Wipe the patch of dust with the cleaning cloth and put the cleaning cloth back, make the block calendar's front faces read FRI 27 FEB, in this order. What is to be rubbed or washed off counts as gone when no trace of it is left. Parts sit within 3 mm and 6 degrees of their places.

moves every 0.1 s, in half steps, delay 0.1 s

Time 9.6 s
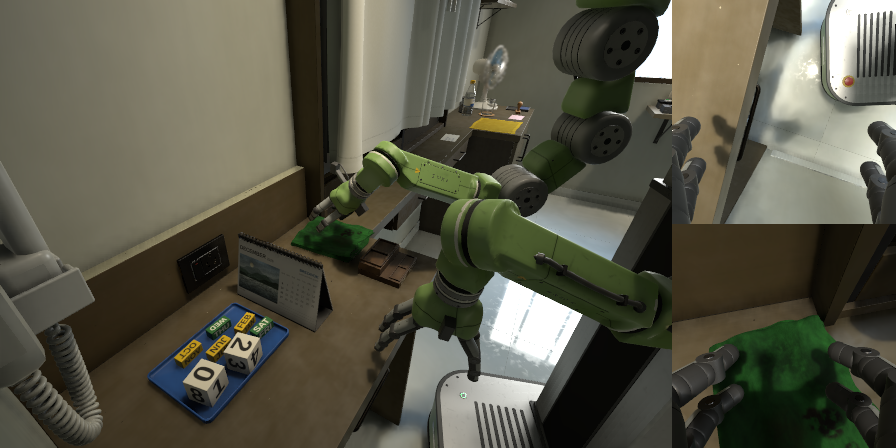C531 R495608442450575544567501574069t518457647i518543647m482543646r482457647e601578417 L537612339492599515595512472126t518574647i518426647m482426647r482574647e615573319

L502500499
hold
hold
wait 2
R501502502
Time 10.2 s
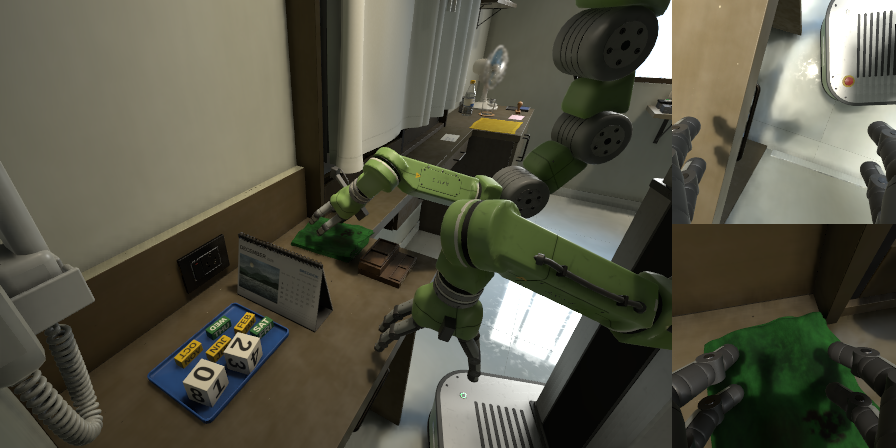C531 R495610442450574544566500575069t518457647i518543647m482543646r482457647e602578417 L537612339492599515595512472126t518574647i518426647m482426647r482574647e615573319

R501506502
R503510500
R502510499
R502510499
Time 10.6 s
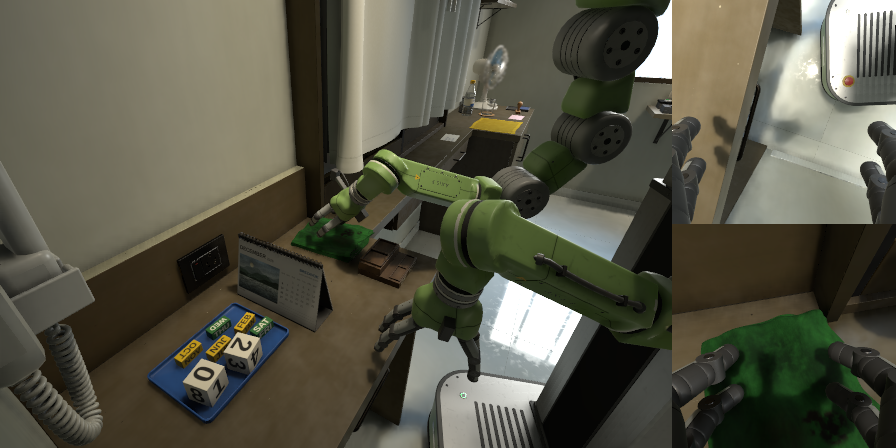C531 R495612442450574544566500575069t518457647i518543647m482543646r482457647e602579418 L537612339492599515595512472126t518574647i518426647m482426647r482574647e615573319

R500510500
R503510500
R503510500
R503512500
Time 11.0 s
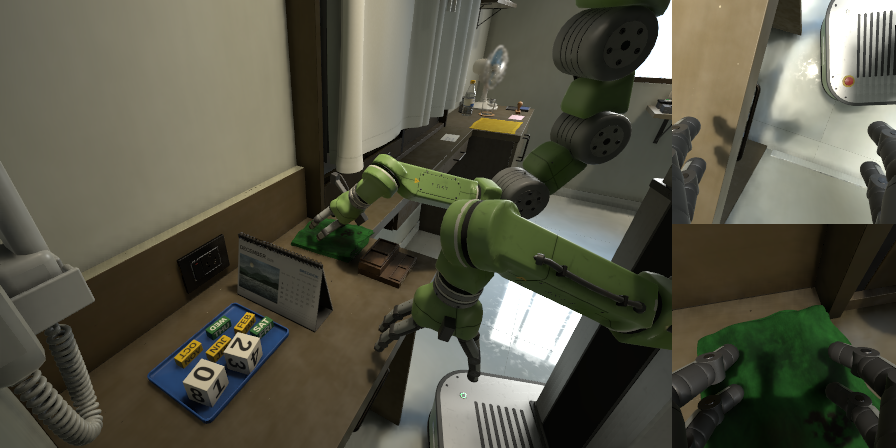C531 R495615442450574544566500575069t518457647i518543647m482543646r482457647e602579417 L537612339492599515595512472126t518574647i518426647m482426647r482574647e615573319

R503512500
R503510500
R502510499
R502512499
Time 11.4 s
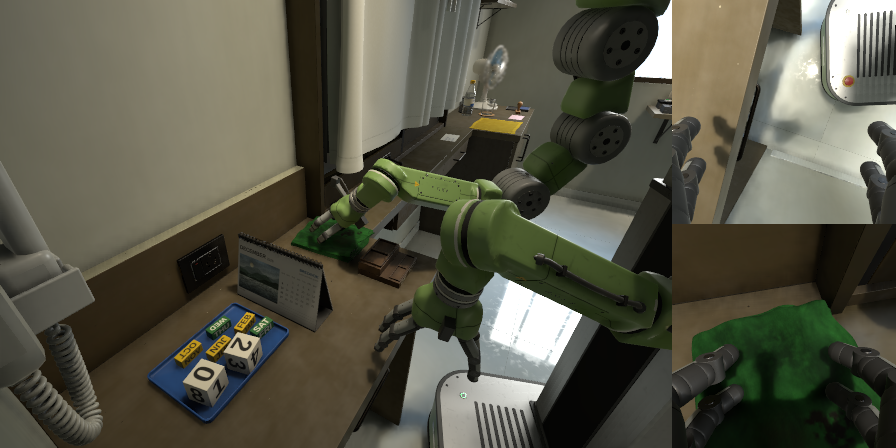C531 R495617442450574544566501575069t518457647i518543647m482543646r482457647e603580418 L537612339492599515595512472126t518574647i518426647m482426647r482574647e615573319

R503514500
R500498500500500500500
R501498502
hold
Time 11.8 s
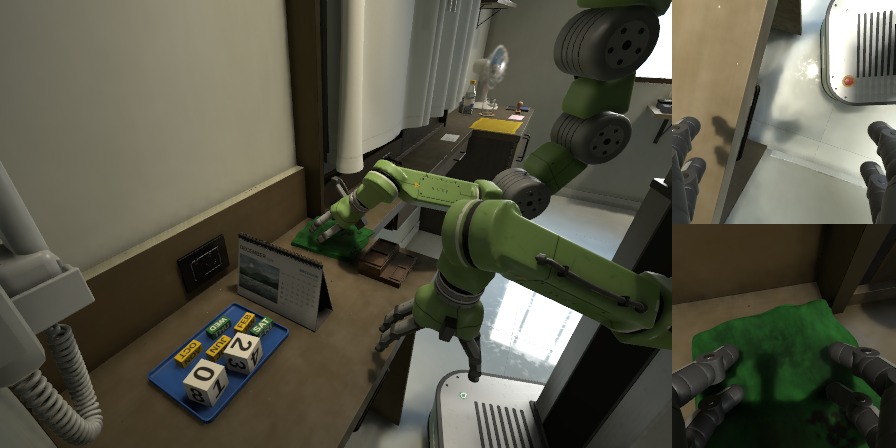C531 R495617442449574544566501575069t518457647i518543647m482543646r482458646e603580417 L537612339492599515595512472126t518574647i518426647m482426647r482574647e615573319

hold
Rr500499501
Rm500500501
Rt500501500i500499500m500499500r500501500
Rt500505500i500495500m500495500r500505500
R503502500
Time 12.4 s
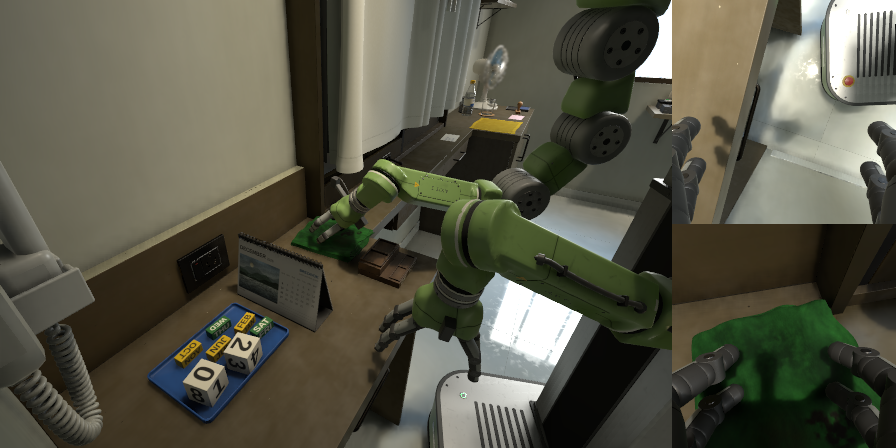C531 R495617442449574544566501575069t518458647i518542647m482543647r482458647e603580418 L537612339492599515595512472126t518574647i518426647m482426647r482574647e615573319

Rt500505500i500495500m500495500r500505500
Rt500505500i500495500m500495500r500505500
Rt500505500i500495500m500495500r500505500
Rt500505500i500495500m500495500r500505500
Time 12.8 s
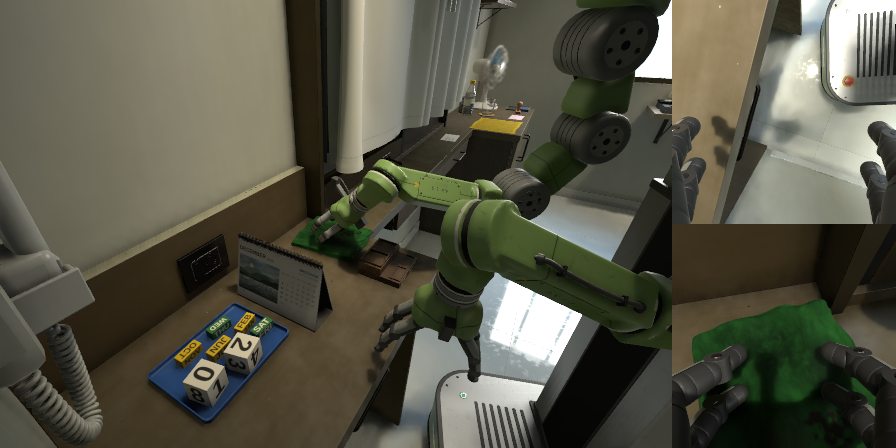C531 R495617442449574544566501575055t518465647i518536647m482539646r482461647e603580418 L537612339492599515595512472126t518574647i518426647m482426647r482574647e615573319

Rt500505500i500495500m500495500r500505500
Rt500505500i500495500m500495500r500505500
Rt500505500i500495500m500495500r500505500
Rt500505500i500495500m500495500r500505500
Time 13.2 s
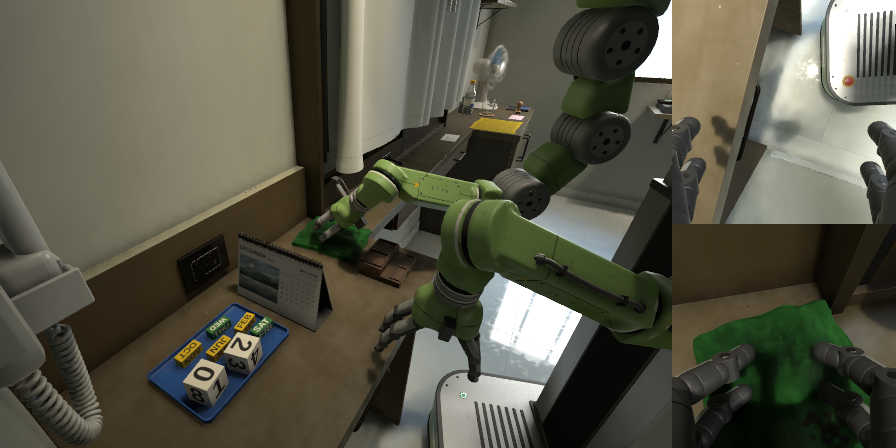C531 R495617442449574544566501575044t518471647i518530647m482535647r482465647e603580418 L537612339492599515595512472126t518574647i518426647m482426647r482574647e615573319

Rt500505500i500495500m500495500r500506500
Rt500505500i500495500m500495500r500506500
Rt500505500i500495500m500495500r500506500
Rt500505500i500495500m500495500r500506500
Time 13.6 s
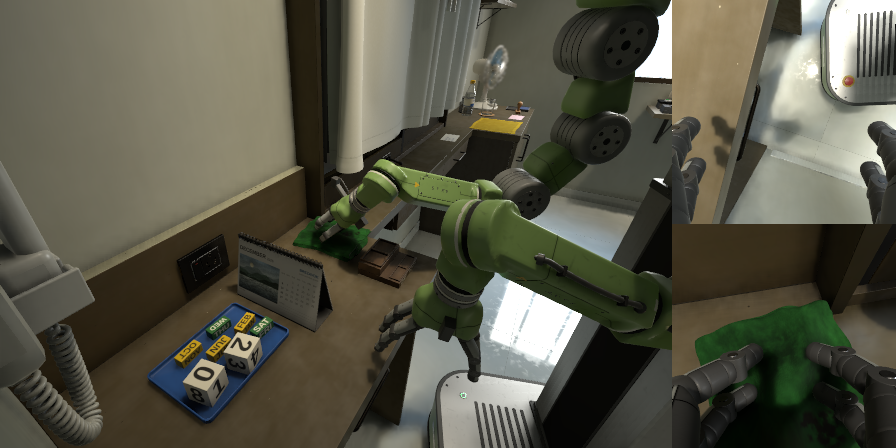C531 R495617442449574544566501575031t518477647i518524647m482531647r482469647e603580418 L537612339492599515595512472126t518574647i518426647m482426647r482574647e615573319

Rt500505500i500495500m500495500r500506499
Rt500505500i500495500m500495500r500506499
Rt500505500i500495500m500495500r500506500
Rt500505500i500495500m500494500r500505500
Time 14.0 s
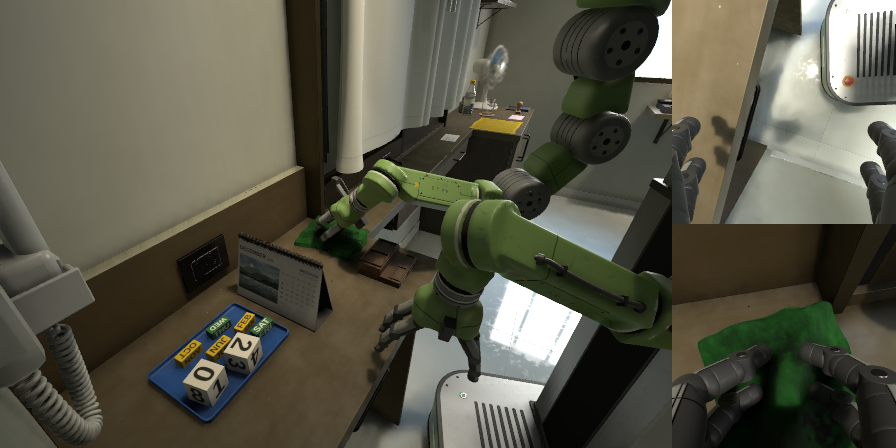C531 R495617442449574544566501575019t518484647i518519647m482527647r482474647e603580418 L537612339492599515595512472126t518574647i518426647m482426647r482574647e615573319

Rt500505500i500495500m500494500r500505500
Rt500505500i500495500m500494500r500506500
Rt500505500i500495500m500494500r500506500
Rt500505500i500495500m500493499r500506499
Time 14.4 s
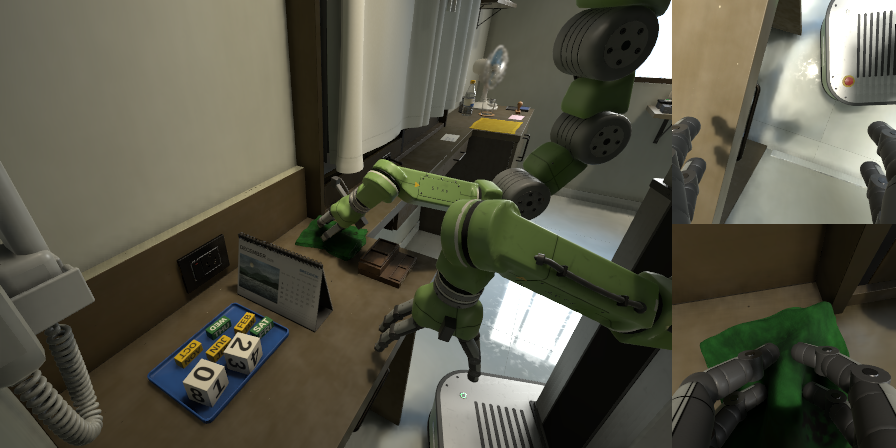C531 R495617442449574544566501575007t518490647i518513647m482523647r482478647e603580418 L537612339492599515595512472126t518574647i518426647m482426647r482574647e615573319

R503504500t500505500i500494500m500493499r500507499
R503506500t500505500i500494500m500493499r500507499
Rt500506499i500493499
Rt500507499i500491499m500493500r500506500
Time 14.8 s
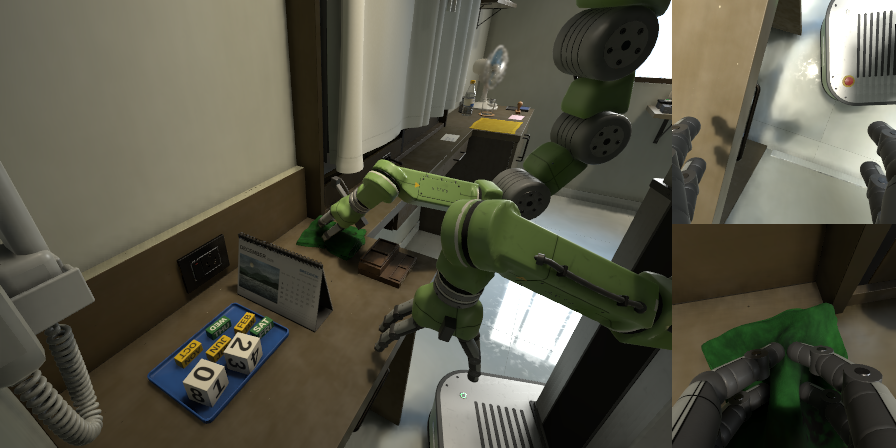C531 R495617442449574544566501575001t518493648i518511648m482519647r482482647e603580418 L537612339492599515595512472126t518574647i518426647m482426647r482574647e615573319

R502506499t500503498i500496498m500493499r500506499
Rt500503498m500492499r500507499
R501508502t500507497i500489496m500493498r500506498
Rt500518491i500473487m500477490r500522490
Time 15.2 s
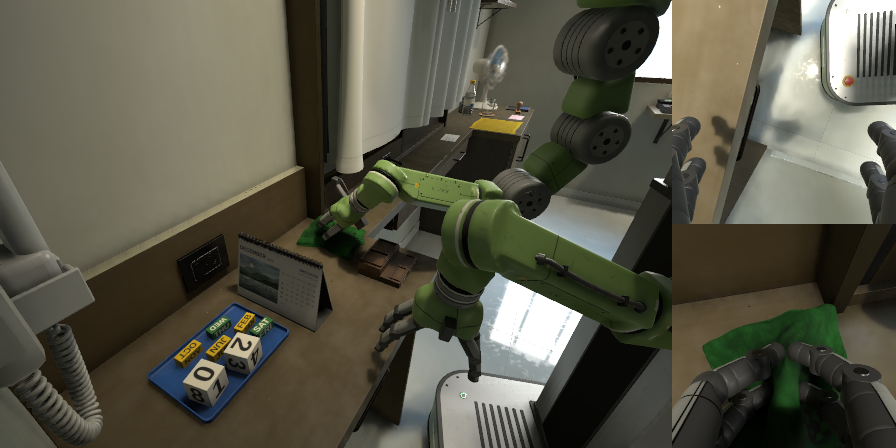C531 R495617442449574544566501575001t518494648i518511648m482517648r482484648e603580417 L537612339492599515595512472126t518574647i518426647m482426647r482574647e615573319

Rt500528484i500460475m500464479r500535480
Rt500533479i500454467m500460474r500540474
R503506500i500455467r500538475
hold
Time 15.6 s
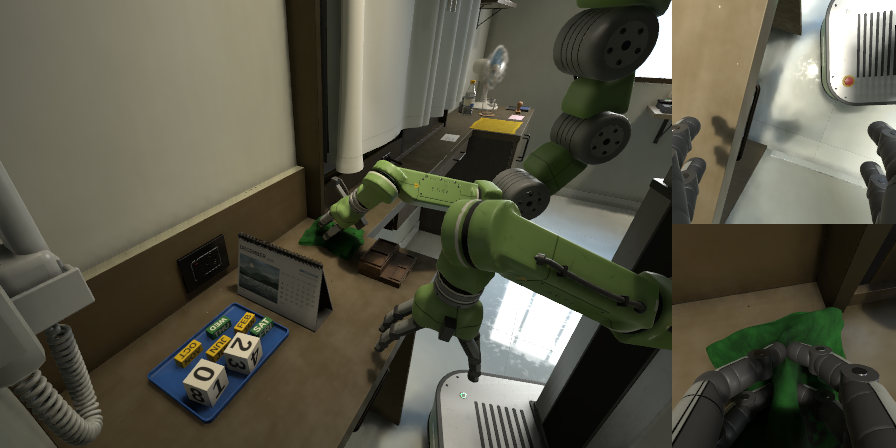C531 R495617442449574544566501575000t519495648i518510648m482513646r482488646e603580418 L537612339492599515595512472126t518574647i518426647m482426647r482574647e615573319

hold
R503492500t500531479
R502476499
R494456490500496500500
R483438478500490500500r500537476
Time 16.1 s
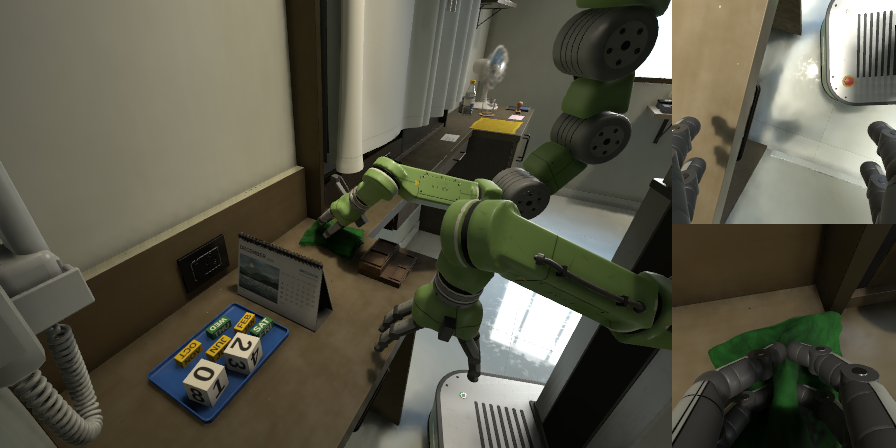C531 R495615442450574544566500575000t519495648i518510648m482513646r482488646e603579417 L537612339492599515595512472126t518574647i518426647m482426647r482574647e615573319

R468438454500478500500
R451450431500466500500
R439472418500460500500
R436492415500458500500
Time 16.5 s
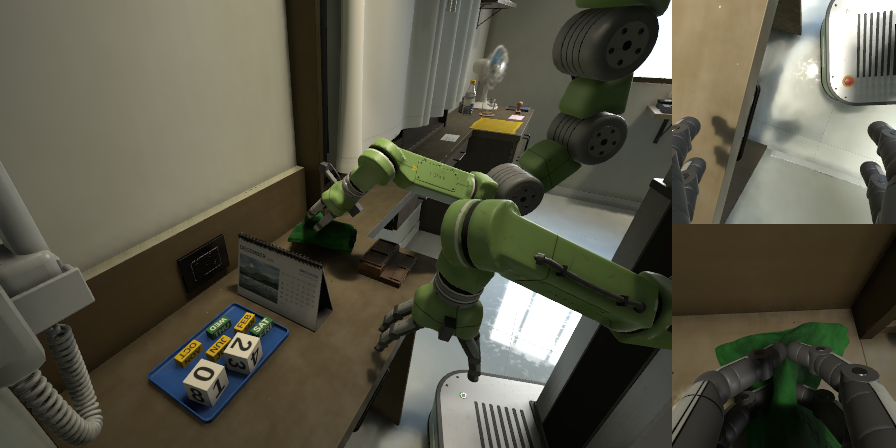C531 R486604431443574535552500586000t518495648i518510648m482512646r482488646e598577416 L537612339492599515595512472126t518574647i518426647m482426647r482574647e615573319

R439518415499458498500m500463476
R443536420499460498500
R459552440498468501500
R476558463498480501500
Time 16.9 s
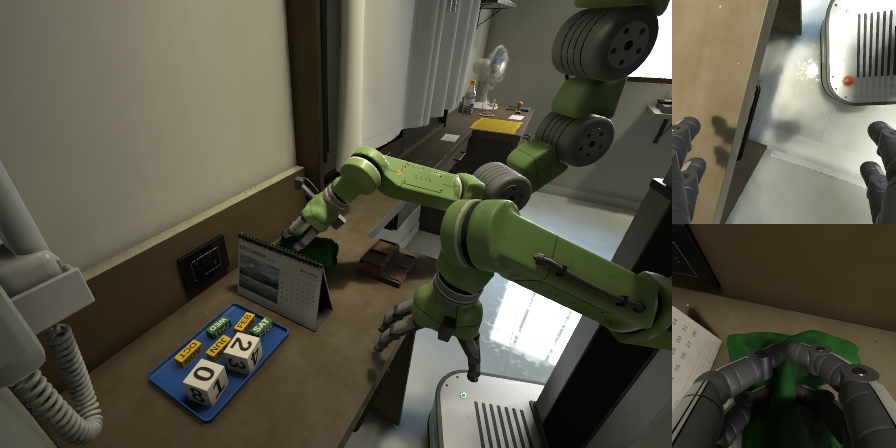C531 R474608414437575518527499596000t518495648i518510648m482512645r482487646e589575414 L537612339492599515595512472126t518574647i518426647m482426647r482574647e615573319

R491552484498490501500
R499536496
R501520502
hold
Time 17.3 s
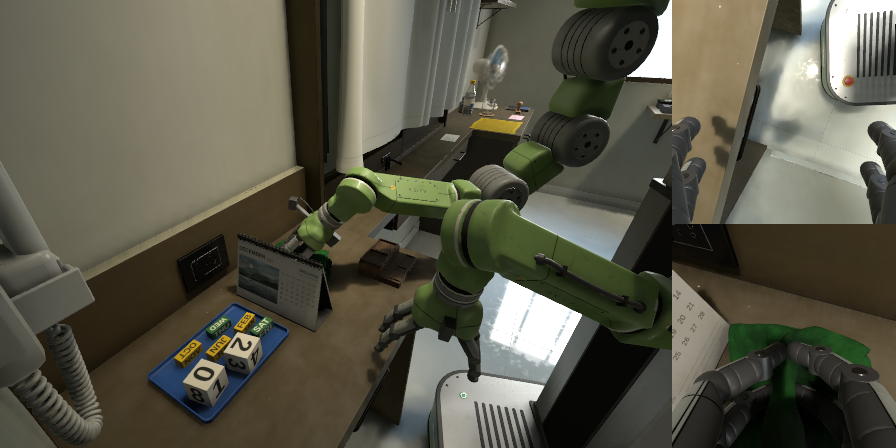C531 R471617410435575514521500598000t518495648i518510648m482512645r482487646e588576413 L537612339492599515595512472126t518574647i518426647m482426647r482574647e615573319

hold
hold
R503506495500498500500
R505506482
R520508472500498500500
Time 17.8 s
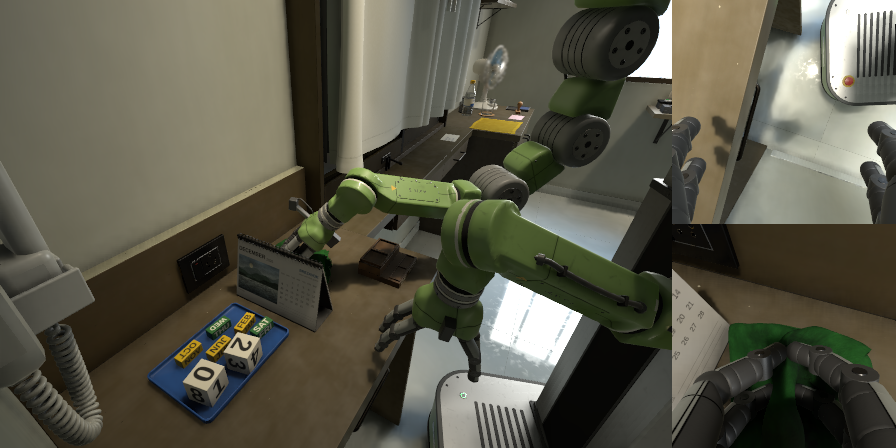C531 R471617410435574514520500598000t518495648i518510648m482512645r482487646e588576413 L537612339492599515595512472126t518574647i518426647m482426647r482574647e615573319

R544508465
R564508460
R571508459
R565510465
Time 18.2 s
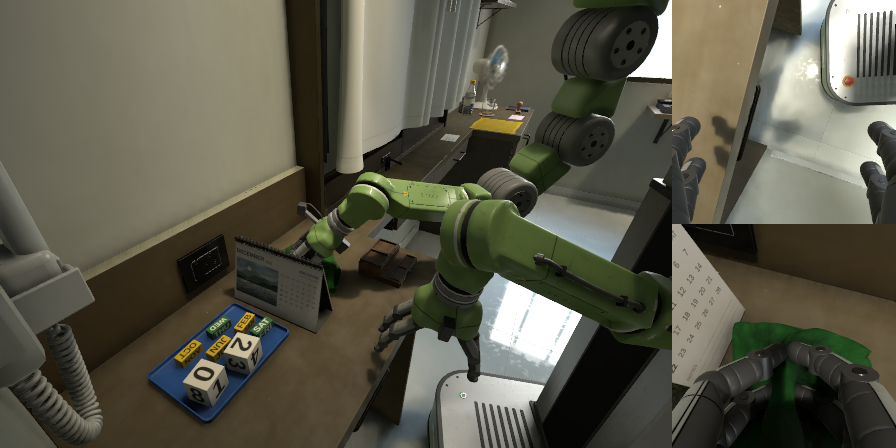C531 R478617403434574513520500598000t518495648i518510648m482512645r482487646e594578412 L537612339492599515595512472126t518574647i518426647m482426647r482574647e615573319

R553510470
R527510492
R495512525
R468512552m500464477
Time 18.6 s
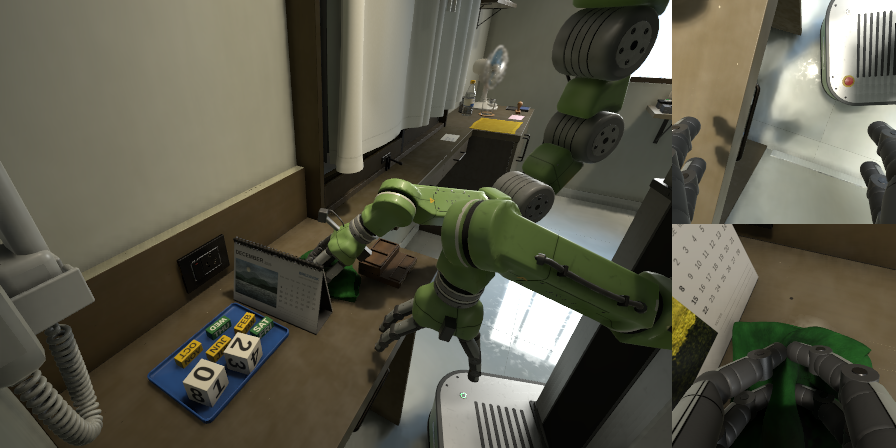C531 R487617398434574513520500598000t518495648i518510648m482512645r482487646e602580413 L537612339492599515595512472126t518574647i518426647m482426647r482574647e615573319

R455512561
R445512553
R439512540
R452512515
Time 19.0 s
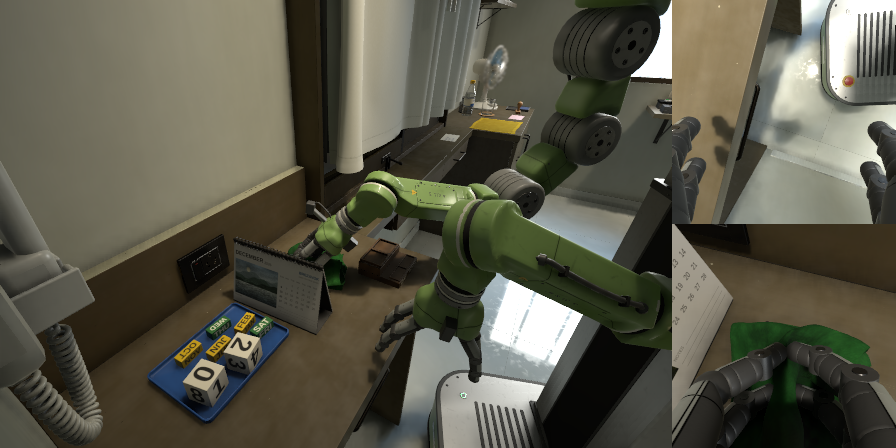C531 R479617407434574513519501598000t518495648i518510648m482512645r482487646e595578414 L537612339492598515595512472126t518574647i518426647m482426647r482574647e615573319

R487512482
R525510462
R553510457
R568510459
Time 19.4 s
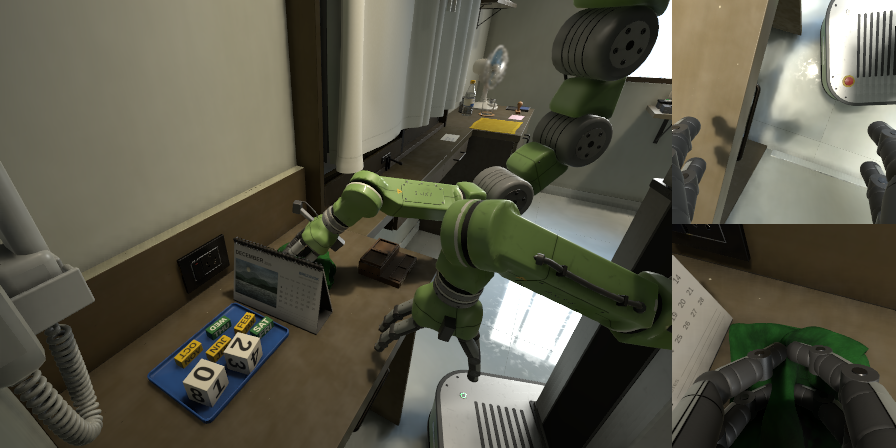C531 R474617406434574513520500598000t518495648i518510648m482512645r482487646e591577413 L537612339492599515595512472126t518574647i518426647m482426647r482574647e615573319

R572510461
R556512473
R526512493
R496512520
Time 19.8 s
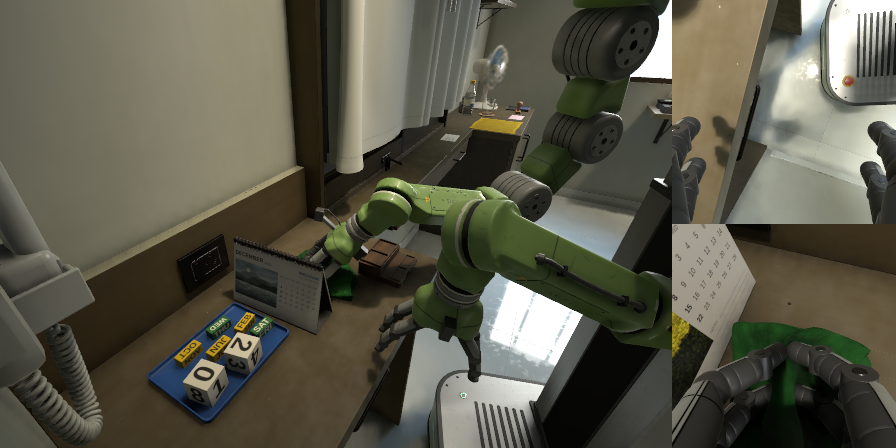C531 R486617398434574513520500598000t518495648i518510648m482512645r482487646e601579413 L537612339492599515595512472126t518574647i518426647m482426647r482574647e615573319

R476512545
R461512558
R449512558
R445512540
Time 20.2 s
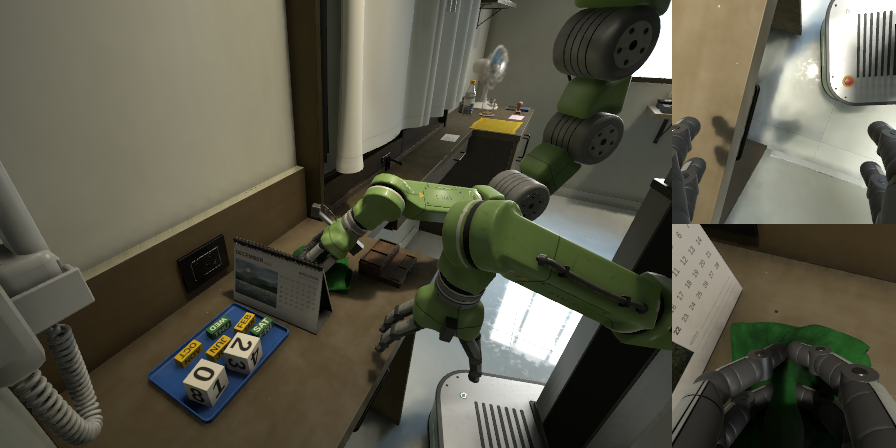C531 R482617405434574513519501598000t518495648i518510648m482512645r482487646e598579413 L537612339492598515595512472126t518574647i518426647m482426647r482574647e615573319

R445512513
R474512485
R518512469
R552510460
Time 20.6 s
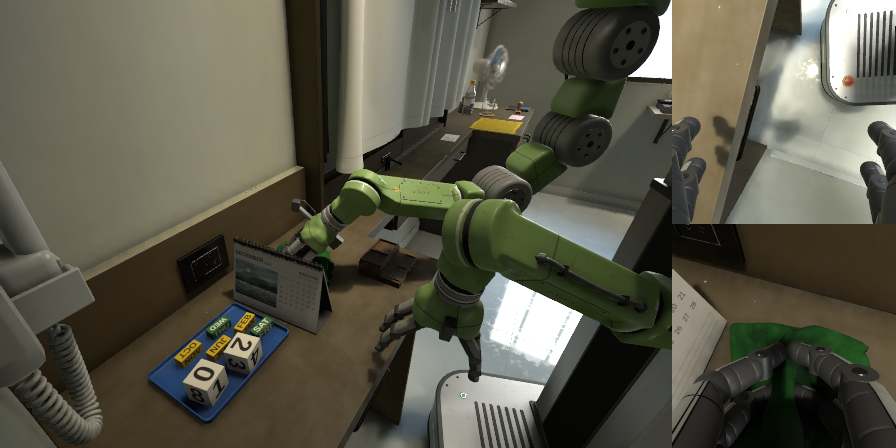C531 R473617408434574513520500598000t518495647i518510648m482512645r482487646e589577413 L537612339492599515595512472126t518574647i518426647m482426647r482574647e615573319

R568512459
R571512462
R569510464
R545512485
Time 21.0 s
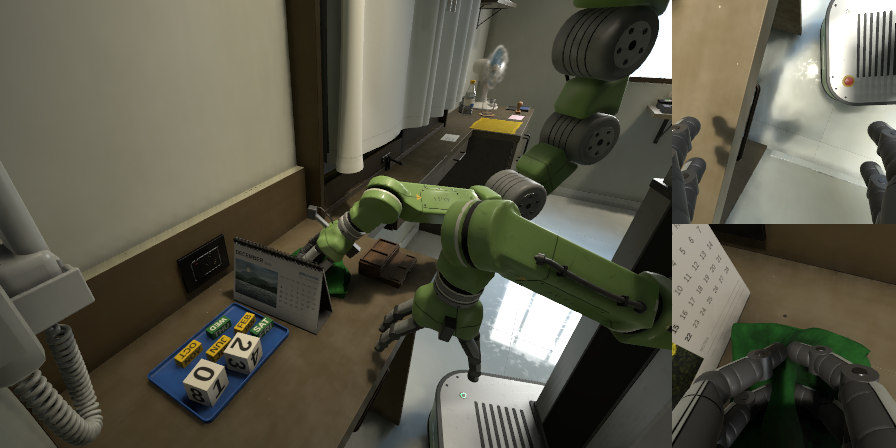C531 R483617400434574513520500598000t518495647i518510648m482512645r482487646e599579412 L537612339492599515595512472126t518574647i518426647m482426647r482574647e615573319

R500512518
R467512547
R453512559
R448512556
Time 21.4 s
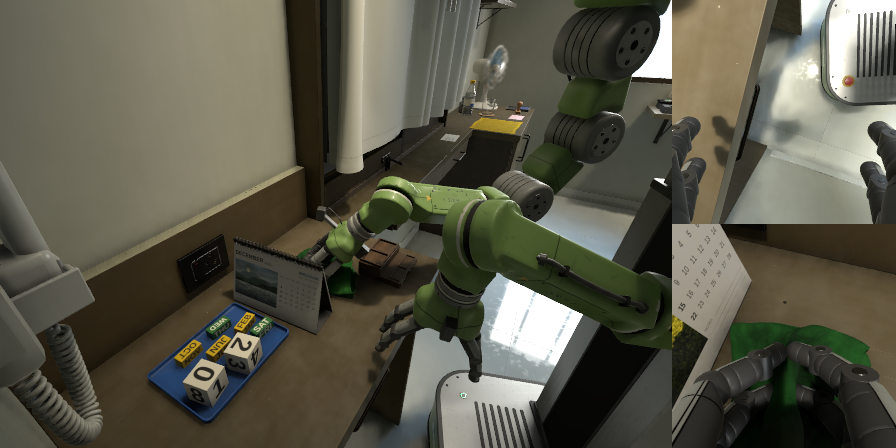C531 R485617401434574513519501598000t518495647i518510648m482511645r482487646e600579413 L537612339492598515595512472126t518574647i518426647m482426647r482574647e615573319

R441512548
R452512524
R477512488
R509512465
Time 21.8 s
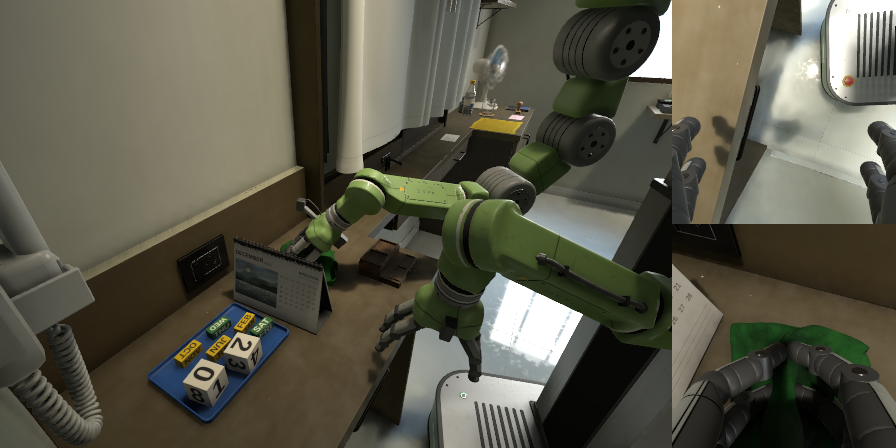C531 R474617410434574513520501598000t518495647i518510648m482512645r482487646e591577414 L537612339492599515595512472126t518574647i518426647m482426647r482574647e615573319

R543512458
R565510459
R572512461
R565512465
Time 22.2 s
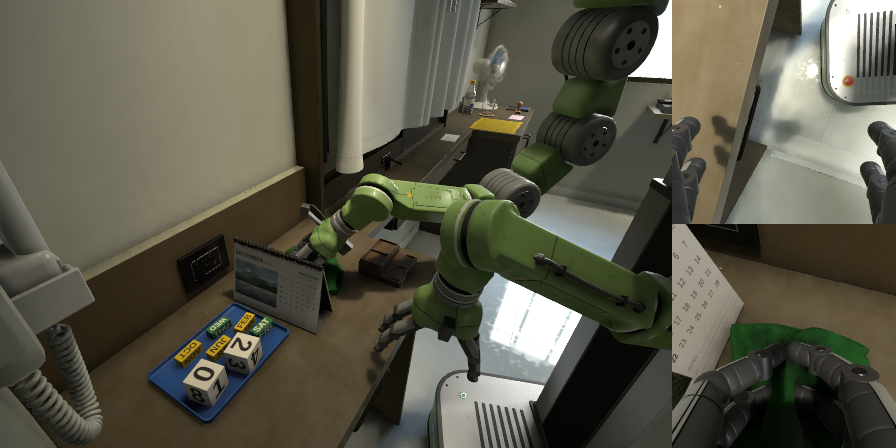C531 R480617402434574513520500598000t518495647i518510648m482512645r482487646e596578412 L537612339492599515595512472126t518574647i518426647m482426647r482574647e615573319

R551512474
R534512484
R518512493
hold
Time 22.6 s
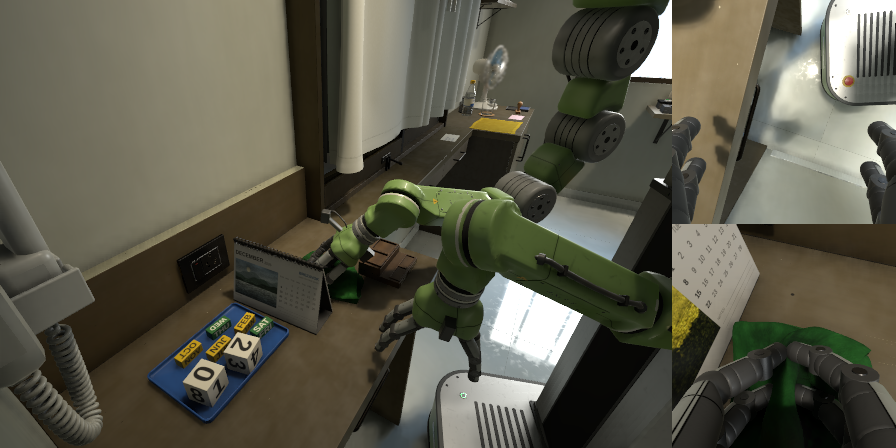C531 R489617397434574513520500598000t518495647i518510648m482512645r482487646e603580413 L537612339492599515595512472126t518574647i518426647m482426647r482574647e615573319

hold
hold
R506500500
R507486502
R505464509500502497500
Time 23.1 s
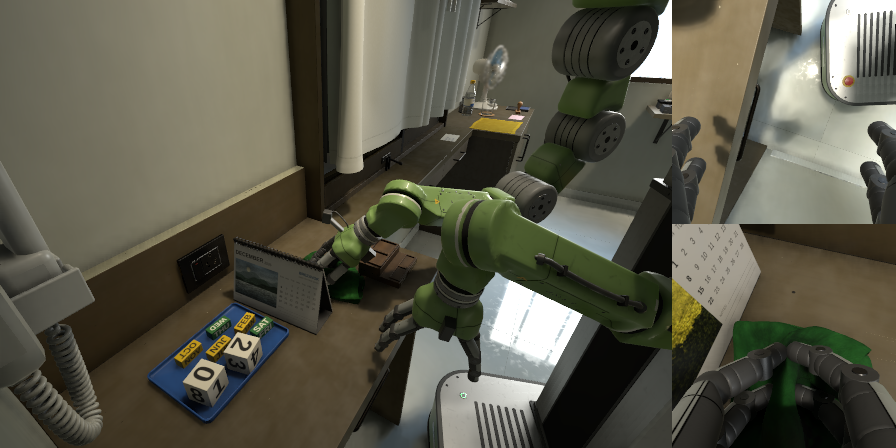C531 R490617396434574513520500598000t518495647i518510648m482512645r482487646e603580413 L537612339492599515595512472126t518574647i518426647m482426647r482574647e615573319

R503446521502506499500
R507442550500516500500
R509450577500526500500
R512464596500532500500
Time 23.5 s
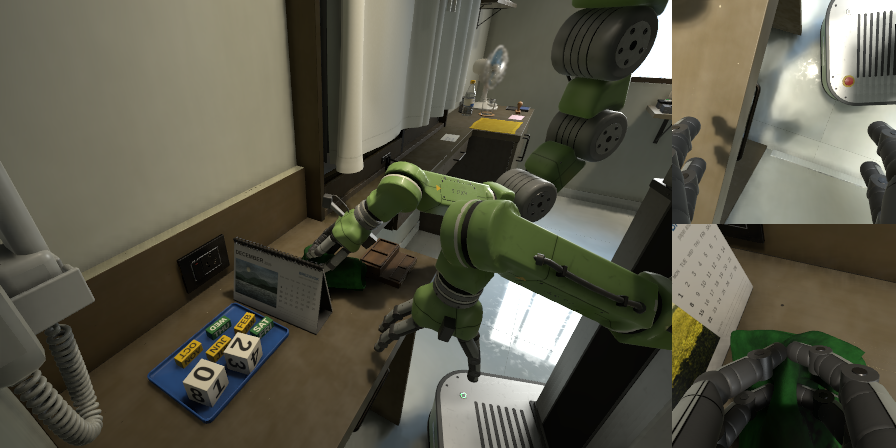C531 R491608401436575516525500597000t518495648i518510648m482512645r482487646e603578413 L537612339492599515595512472126t518574647i518426647m482426647r482574647e615573319

R512478601503534500500
R513496603503536500500
R513510603502536499500
R512526599500534500500
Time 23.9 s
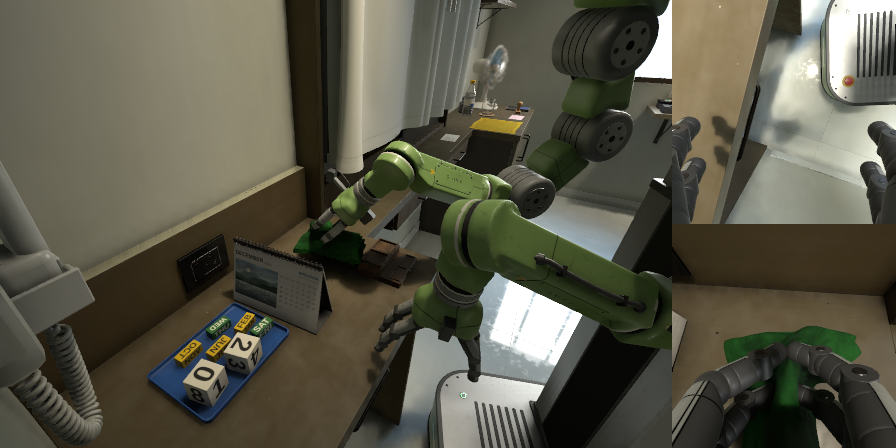C531 R493604422441574531546500589000t518495648i518510648m482512645r482487646e603577415 L537612339492599515595512472126t518574647i518426647m482426647r482574647e615573319

R511536591501532502500
R510548566501524502500
R507552539500516500500
R505544514
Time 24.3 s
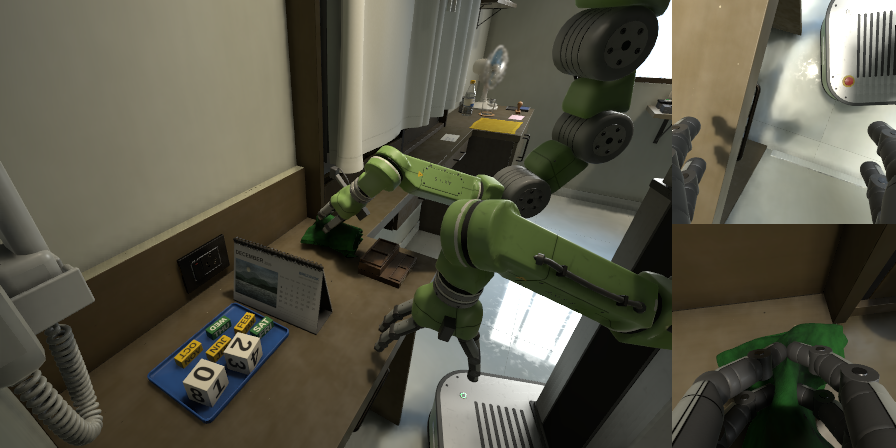C531 R495611440449575542564500577000t519495648i518510648m482512645r482488646e603578417 L537612339492599515595512472126t518574647i518426647m482426647r482574647e615573319

R503530503m500463476
R504520499
hold
hold
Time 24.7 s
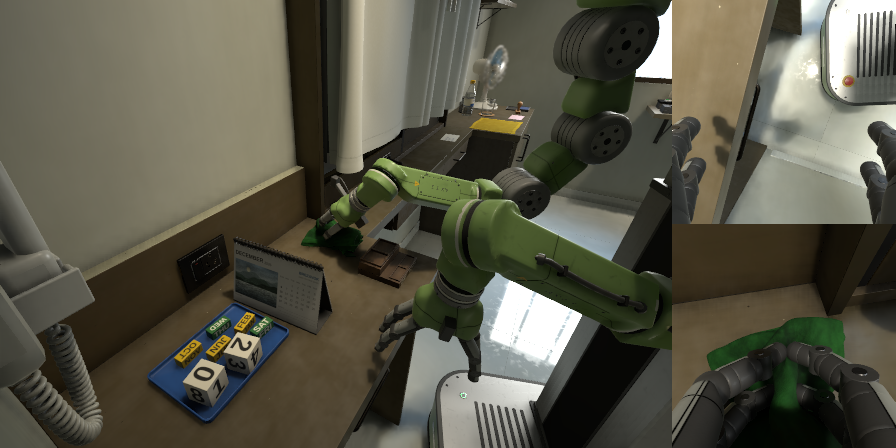C531 R495616442450574544566500575000t519495648i518510648m482512645r482488645e603579418 L537612339492599515595512472126t518574647i518426647m482426647r482574647e615573319

hold
hold
hold
hold
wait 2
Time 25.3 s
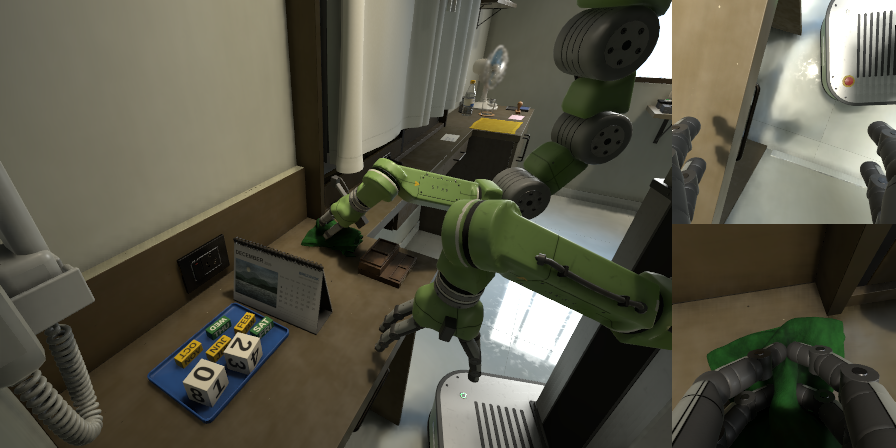C531 R495616442450574544566500575000t519495648i518510648m482512645r482488645e603579418 L537612339492599515595512472126t518574647i518426647m482426647r482574647e615573319

R500500500500500500500
hold
hold
hold
hold
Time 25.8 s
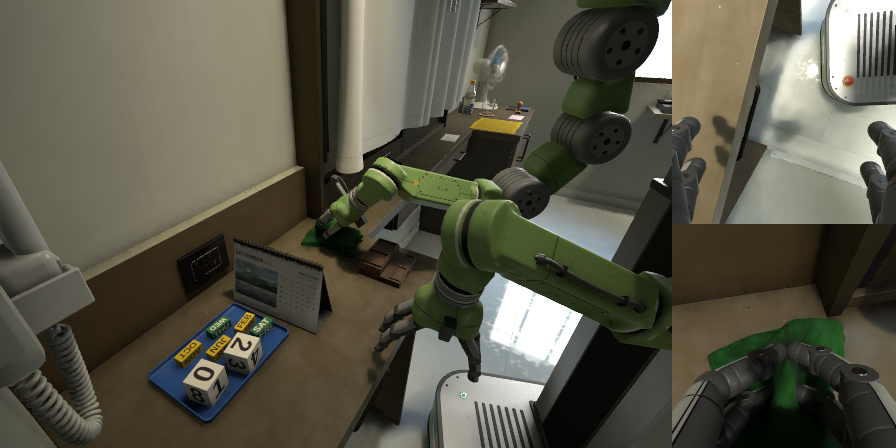C531 R495616442450574544566500575000t519495648i518510648m482512645r482488645e603579418 L537612339492599515595512472126t518574647i518426647m482426647r482574647e615573319

R501500502
hold
R500500500
R502502499
R501500502
hold
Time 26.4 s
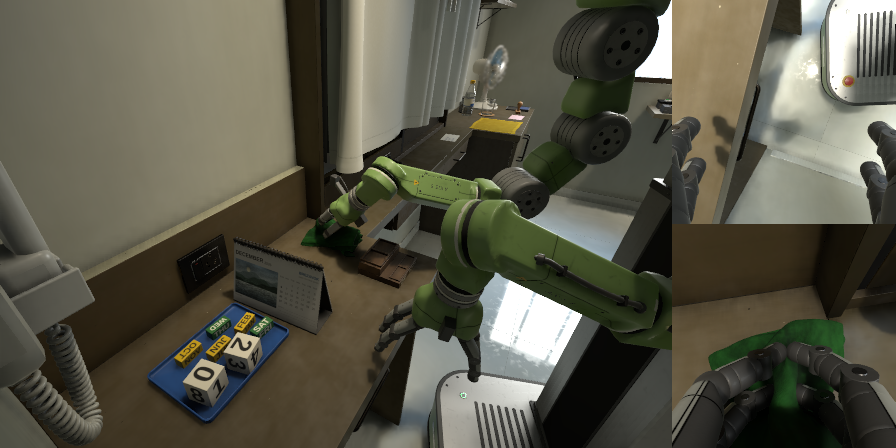C531 R495616442450574544566500575000t519495648i518510648m482512645r482488645e602579418 L537612339492599515595512472126t518574647i518426647m482426647r482574647e615573319

hold
R502500499
Lt500499500i500501500m500501500r500499500
Rt500524484i500463475m500470482r500530482 Lt500493500i500507500m500507500r500493500
Rt500501495i500489491m500492495r500508495 Lt500488500i500512500m500512500r500488500
Rt500478499i500516498m500514501r500485501 Lt500489500i500511500m500511500r500489500
